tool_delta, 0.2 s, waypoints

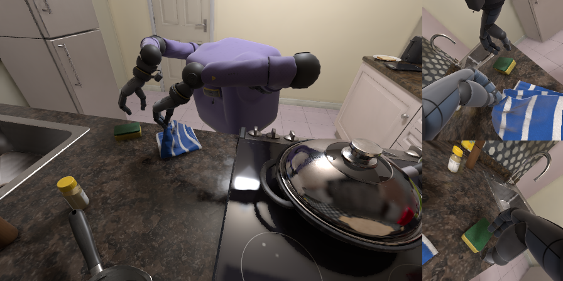R -284 352 652, 1 100 1, -87 1 -49, 35, tips 17 15 106, 26 66 106, 7 66 106. L -151 354 553, -6 100 -1, 100 6 -4, 0, tips 17 -40 106, 26 -41 107, 7 -41 107. Camera 430, 1 61 79, 100 -1 0

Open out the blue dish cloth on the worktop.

R545480512501500493501t500500500i500501500m500501500 L472524496498501518500t504467481i500522485m500513492
